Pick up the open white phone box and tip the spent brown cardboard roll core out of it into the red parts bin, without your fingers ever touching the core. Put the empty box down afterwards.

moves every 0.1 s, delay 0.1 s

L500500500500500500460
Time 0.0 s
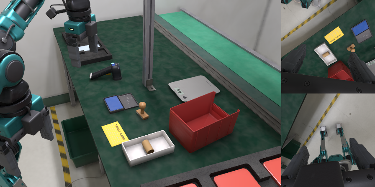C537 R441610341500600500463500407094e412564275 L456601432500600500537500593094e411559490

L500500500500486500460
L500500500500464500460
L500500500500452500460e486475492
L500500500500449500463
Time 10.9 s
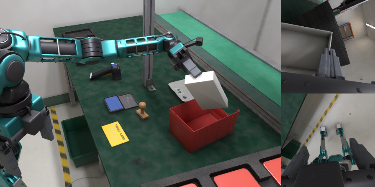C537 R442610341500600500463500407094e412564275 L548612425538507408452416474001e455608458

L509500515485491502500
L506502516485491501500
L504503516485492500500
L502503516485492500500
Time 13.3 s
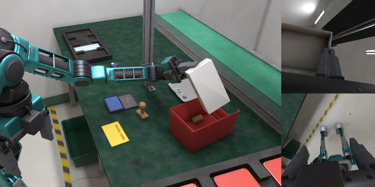C537 R441610341500600500463500407094e412564275 L550615445566452442452414516001e443630455

L504497483516509503500
L503498483516509502500
L502498483516509501500
L500497483516509501500
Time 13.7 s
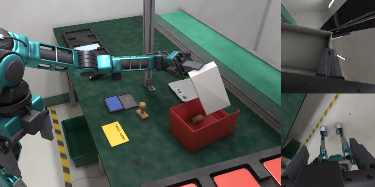C537 R441610341500600500463500407094e412564275 L552613437558471424457410501001e449621457

L498496483516509501500
L497496483517509500500
L496497483517509499500
L493499483516509498500
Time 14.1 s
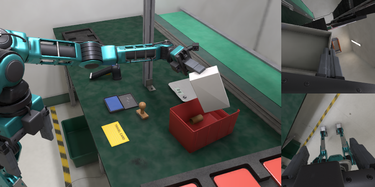C537 R441610341500600500463500407094e412564275 L551612429547493412457411484001e454612457

L489500484515509498500
L481502483515509497500
L472504482516509497500
L464507482516509497500
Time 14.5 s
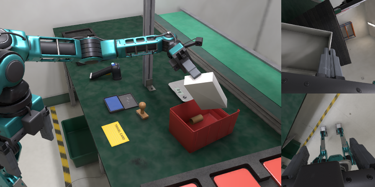C537 R442610341500600500463500407094e412564275 L544613422535514407450419469001e454608459

L459508483515510496500
L454511484515510495500
L451513486515509495500
L450514488514510494500
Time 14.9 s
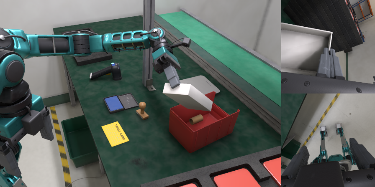C537 R442610341500600500463500407094e412564275 L525617414523535409441431458001e442609473

L450516489514510494500
L452519491514509493500
L455522493514510492500
L459527494514510492500
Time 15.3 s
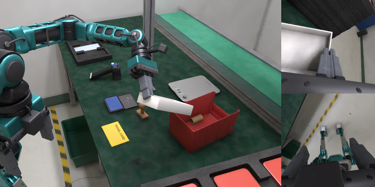C537 R441610341500600500463500407094e412564275 L504626410515553416428448454001e430599485

L463531495514509492500
L468535496514509492500
L475539498513509491500
L482545500513508490500
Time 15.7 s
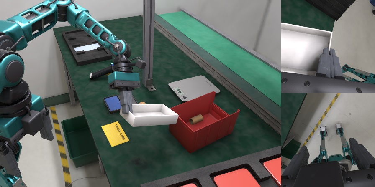C537 R441610341500600500463500407094e412564275 L488640407512568428416468456001e426579489

L488550500513507490500
L495552501512505490500
L501552503512502490500
L502552503510500492500
